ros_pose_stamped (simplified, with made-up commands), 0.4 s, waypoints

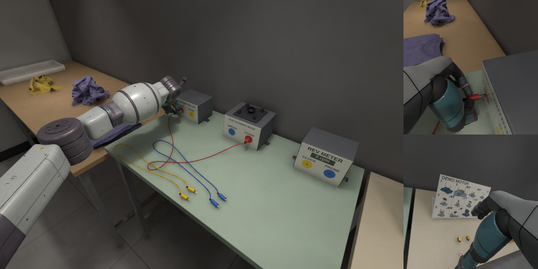R 713 -366 1270, 0 0 -100, 82 -57 0, 119, tips 21 -14 152, 30 130 154, 6 130 155. L 994 644 902, 41 -12 -90, 8 -98 17, 0, tips 24 -43 133, 28 -69 136, 9 -56 79. Base. Camera 340 -84 1485, 61 51 -60, 63 -77 -1
right_pose: {position: {x: 0.7134, y: -0.3662, z: 1.2696}, orientation: {x: 0.885, y: 0.466, z: 0.000, w: 0.000}}
right_gripper: {position: 0.1190}
right_thumb: {thumb_x: 0.0213, thumb_y: -0.0136, thumb_z: 0.1519}
right_index: {index_x: 0.0299, index_y: 0.1296, index_z: 0.1536}
right_middle: {middle_x: 0.0057, middle_y: 0.1303, middle_z: 0.1545}
left_pose: {position: {x: 0.9936, y: 0.6438, z: 0.9022}, orientation: {x: 0.974, y: 0.055, z: 0.208, w: 0.075}}
left_gripper: {position: 0.0000}
left_thumb: {thumb_x: 0.0241, thumb_y: -0.0429, thumb_z: 0.1329}
left_index: {index_x: 0.0277, index_y: -0.0693, index_z: 0.1356}
left_middle: {middle_x: 0.0090, middle_y: -0.0557, middle_z: 0.0791}
base: {forward: 0.0000, left: 0.0000, turn_left: 0.000}

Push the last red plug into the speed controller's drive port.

right_pose: {position: {x: 0.7139, y: -0.3661, z: 1.2694}, orientation: {x: 0.881, y: 0.473, z: -0.002, w: 0.000}}
right_thumb: {thumb_x: 0.0212, thumb_y: -0.0135, thumb_z: 0.1519}
left_pose: {position: {x: 1.0061, y: 0.6412, z: 0.9002}, orientation: {x: 0.975, y: 0.051, z: 0.202, w: 0.075}}
left_gripper: {position: 0.0001}
left_thumb: {thumb_x: 0.0281, thumb_y: -0.0643, thumb_z: 0.1210}
left_index: {index_x: 0.0313, index_y: -0.0491, index_z: 0.1224}
left_middle: {middle_x: 0.0090, middle_y: -0.0562, middle_z: 0.0785}
base: {forward: 0.0006, left: 0.0000, turn_left: -0.001}
